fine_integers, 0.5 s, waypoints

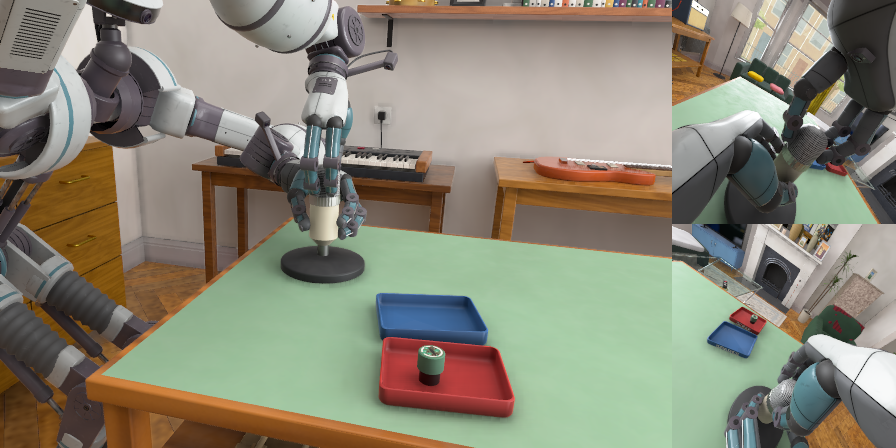R 655 -206 150, 1 0 -100, -6 -100 0, 37, tips 19 28 153, 31 84 154, 5 88 154. L 649 -203 79, 15 -89 -44, -99 -16 0, 39, tips 22 -28 153, 31 -86 154, 5 -88 154. Camera 780 -1012 323, -13 95 -29, 99 15 3
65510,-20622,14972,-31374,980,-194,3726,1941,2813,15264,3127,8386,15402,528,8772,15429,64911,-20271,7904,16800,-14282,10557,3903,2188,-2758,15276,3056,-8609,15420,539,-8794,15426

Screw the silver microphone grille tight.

65224,-20635,14968,-31024,4762,3,2226,2762,6182,14242,2969,6334,14797,588,7316,14946,64859,-20262,7301,16936,-14266,10434,2482,2188,-6387,14176,2947,-6146,14627,562,-7450,14997
